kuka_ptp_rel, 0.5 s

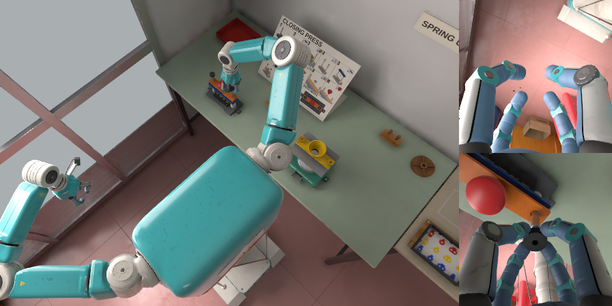R joints -57 136 35 97 124 -56 -155, 410 -462 160, -1 2 -100, -98 18 2, 19, tips 0 -17 123, 16 0 123, 0 16 123, -17 0 123. L joints 88 72 -66 113 -75 95 -49, 415 269 275, 0 0 -100, -34 -94 0, 32, tips 0 23 123, 23 0 123, 0 -22 123, -23 0 123. Torso joints 416. Base. Camera -193 41 1258, 32 -23 -92, -69 -72 -6

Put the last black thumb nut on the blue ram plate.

R: PTP_REL {A1 -1.60, A2 0.60, A3 0.04, A4 -0.19, A5 -0.03, A6 1.57, A7 -0.11}
R: GRIP(4.1)
L: PTP_REL {A1 0.02, A2 -0.05, A3 -0.01, A4 -0.03, A5 0.00, A6 0.02, A7 0.03}
L: GRIP(31.4)
